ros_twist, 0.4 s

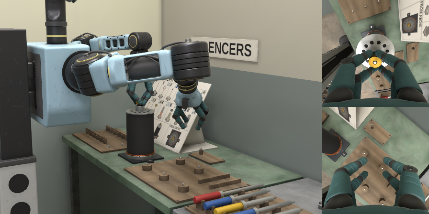R 462 -133 166, 32 27 -91, 64 -77 -1, 34, tips 19 -25 131, 19 25 131, -19 25 131, -19 -25 131. L 395 108 209, -1 0 -100, 95 -30 -1, 2, tips 20 6 130, 19 -13 132, -19 -1 128, -19 10 131. Base. Camera -391 -1379 502, 50 85 -18, 86 -51 0

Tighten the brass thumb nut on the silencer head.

right_twist: {linear: {x: 0.000, y: 0.000, z: 0.000}, angular: {x: 0.00, y: 0.00, z: 0.00}}
right_gripper: {position: 0.034}
right_thumb: {thumb_x: 0.000, thumb_y: 0.000, thumb_z: 0.000}
right_index: {index_x: 0.000, index_y: 0.000, index_z: 0.000}
right_middle: {middle_x: 0.000, middle_y: 0.000, middle_z: 0.000}
right_ring: {ring_x: 0.000, ring_y: 0.000, ring_z: 0.000}
left_twist: {linear: {x: 0.000, y: 0.002, z: -0.002}, angular: {x: -0.01, y: -0.01, z: -0.19}}
left_gripper: {position: 0.000}
left_thumb: {thumb_x: 0.000, thumb_y: 0.006, thumb_z: 0.001}
left_index: {index_x: 0.000, index_y: 0.000, index_z: 0.000}
left_middle: {middle_x: 0.000, middle_y: -0.004, middle_z: 0.001}
left_ring: {ring_x: 0.000, ring_y: 0.000, ring_z: 0.000}
cmd_vel: {linear: {x: 0.000, y: 0.000}, angular: {z: 0.000}}
